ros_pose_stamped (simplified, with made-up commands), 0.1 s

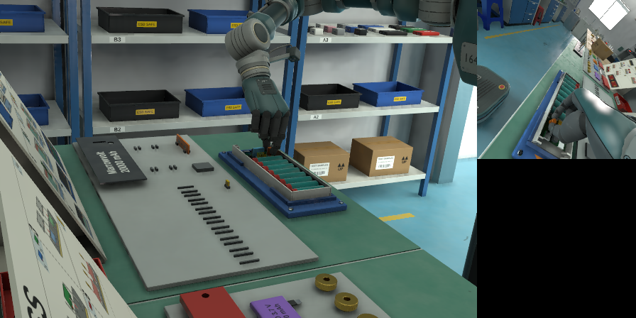R 437 -181 43, -1 1 -100, 0 100 1, 1, tips 15 35 124, 16 57 125, 7 45 63, -10 42 56, -22 42 51. Base. Camera 987 770 419, -42 -84 -35, -90 42 7
pose: {position: {x: 0.4374, y: -0.1808, z: 0.0432}, orientation: {x: 0.001, y: -1.000, z: -0.003, w: 0.004}}
gripper: {position: 0.0009}
thumb: {thumb_x: 0.0146, thumb_y: 0.0351, thumb_z: 0.1242}
index: {index_x: 0.0164, index_y: 0.0569, index_z: 0.1255}
middle: {middle_x: 0.0065, middle_y: 0.0451, middle_z: 0.0631}
ring: {ring_x: -0.0104, ring_y: 0.0419, ring_z: 0.0562}
little: {little_x: -0.0220, little_y: 0.0416, little_z: 0.0508}
base: {forward: 0.0000, left: 0.0000, turn_left: 0.000}

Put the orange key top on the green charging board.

pose: {position: {x: 0.4374, y: -0.1809, z: 0.0432}, orientation: {x: 0.000, y: -1.000, z: -0.003, w: 0.003}}
gripper: {position: 0.0028}
thumb: {thumb_x: 0.0146, thumb_y: 0.0331, thumb_z: 0.1242}
index: {index_x: 0.0163, index_y: 0.0574, index_z: 0.1254}
middle: {middle_x: 0.0065, middle_y: 0.0451, middle_z: 0.0630}
ring: {ring_x: -0.0106, ring_y: 0.0421, ring_z: 0.0561}
little: {little_x: -0.0213, little_y: 0.0408, little_z: 0.0514}
base: {forward: -0.0001, left: 0.0000, turn_left: 0.000}
